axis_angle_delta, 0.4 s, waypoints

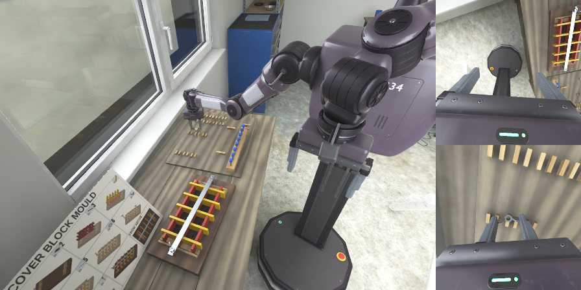R -14 -767 55, 0 0 -100, -61 79 0, 41. L 375 -25 480, 0 0 -100, 0 -100 0, 110. Base. Camera 735 6 854, -58 -48 -66, -60 80 -5

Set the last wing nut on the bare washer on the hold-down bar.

right position: 12.1 8.9 1.6; rotation: 0.01 0.00 1.00 16.2; gripper: 3.1
left position: 0.1 0.1 0.0; rotation: -0.99 -0.14 -0.07 0.1
base: 0.0 0.0 0.0
